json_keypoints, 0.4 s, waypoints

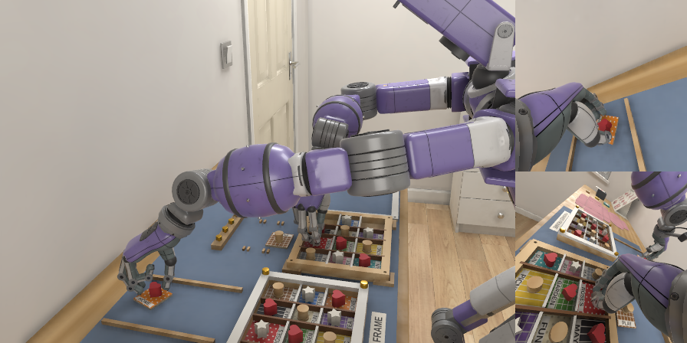R 439 208 43, -3 3 -100, 33 94 2, 7, tips 15 33 125, 25 54 126, 7 56 126, -10 43 55. L 702 441 37, 0 -1 -100, -95 -32 0, 32, tips 15 -24 124, 24 -70 125, 7 -71 125, -10 -41 66. Base. Camera 289 1052 531, 29 -89 -37, -96 -29 -5
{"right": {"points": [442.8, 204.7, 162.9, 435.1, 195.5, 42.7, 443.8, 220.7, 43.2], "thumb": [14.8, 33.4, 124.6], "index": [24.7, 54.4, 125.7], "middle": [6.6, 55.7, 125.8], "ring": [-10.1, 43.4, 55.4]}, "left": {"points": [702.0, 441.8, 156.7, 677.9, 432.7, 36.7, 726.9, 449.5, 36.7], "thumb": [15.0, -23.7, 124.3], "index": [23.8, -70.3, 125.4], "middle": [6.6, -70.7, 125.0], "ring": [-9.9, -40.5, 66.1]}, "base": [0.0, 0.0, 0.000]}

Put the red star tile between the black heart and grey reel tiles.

{"right": {"points": [441.6, 204.3, 159.8, 435.7, 198.3, 39.6, 442.3, 217.2, 40.0], "thumb": [16.8, 45.4, 120.6], "index": [21.7, 46.4, 122.7], "middle": [5.6, 51.6, 123.7], "ring": [-10.1, 43.5, 55.3]}, "left": {"points": [701.7, 441.9, 156.1, 679.3, 433.4, 36.1, 724.9, 449.1, 36.1], "thumb": [15.0, -26.7, 124.3], "index": [23.8, -67.3, 125.4], "middle": [6.6, -68.7, 125.0], "ring": [-9.9, -40.4, 65.3]}, "base": [0.0, -0.2, 0.000]}
